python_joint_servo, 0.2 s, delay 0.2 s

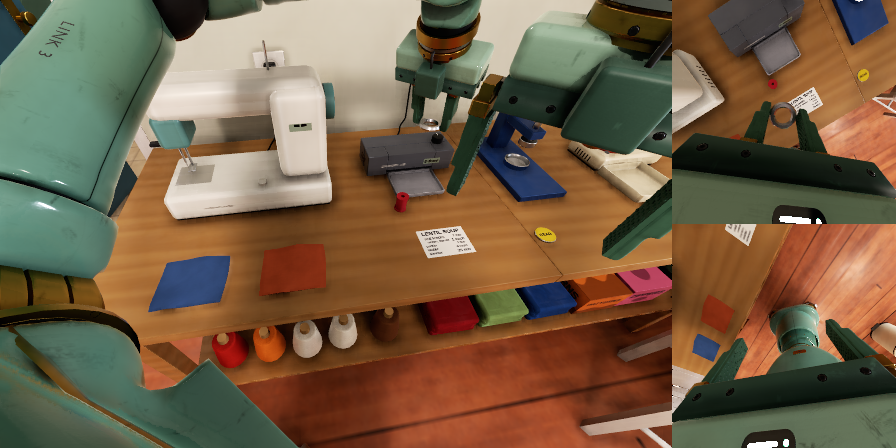R joints 139 11 -92 95 -91 112 -132, 411 13 329, -1 0 -100, 0 -100 0, 110. L joints 130 32 -105 87 124 -95 84, 630 174 266, 34 2 -94, 3 -100 -1, 37. Torso joints 216. Camera 186 46 487, 54 39 -74, 59 -81 0
right.servo_j([2.426, 0.187, -1.602, 1.663, -1.591, 1.950, -2.302])
right.gripper.move(0.110)
left.servo_j([2.264, 0.553, -1.833, 1.515, 2.159, -1.657, 1.463])
left.gripper.move(0.037)
torso.move(0.216)

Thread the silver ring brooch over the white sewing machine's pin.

left.servo_j([2.417, 0.687, -1.862, 1.481, 2.311, -1.841, 1.501])
left.gripper.move(0.027)
